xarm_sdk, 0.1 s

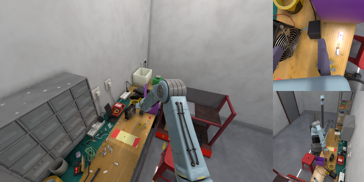R 705 117 898, 65 -1 -76, -6 -100 -3, 72. Base. Camera 28 185 1558, 82 0 -58, 0 -100 0
arm.set_servo_cartesian([705.3, 117.3, 898.3, -177.4, -40.1, -5.0])
arm.set_gripper_position(850)
base.move(0.0, 0.0, 0.0)

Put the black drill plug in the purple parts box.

arm.set_servo_cartesian([709.8, 116.7, 862.6, -179.5, -41.4, -3.8])
